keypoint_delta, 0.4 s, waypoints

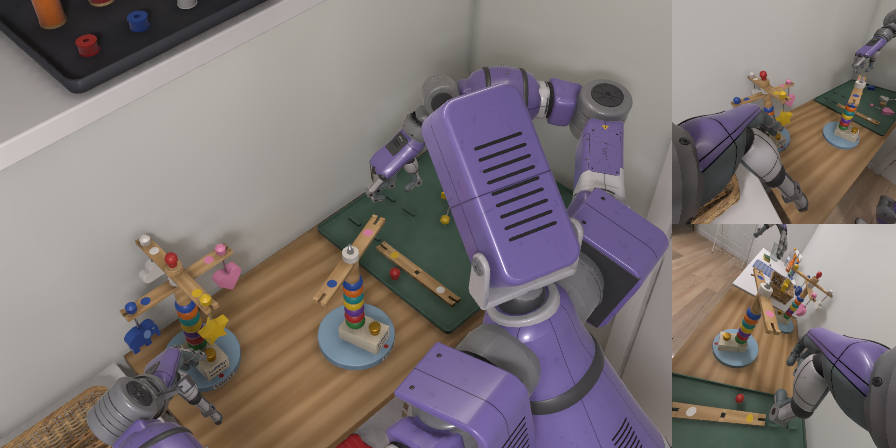R 47 1113 1126, 0 100 0, -91 0 -42, 25, tips 16 18 107, 16 74 108, 6 43 74, -10 41 66. L -269 1076 684, 47 87 18, 35 0 -94, 96, tips 15 12 123, 21 -106 124, 4 -106 125, -13 -107 122. Base. Camera 1344, -4 72 69, 100 6 0

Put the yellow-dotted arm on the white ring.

R545649489490500507511500491t500502500i500500499m501500500r500500501 L500500500 B500500500
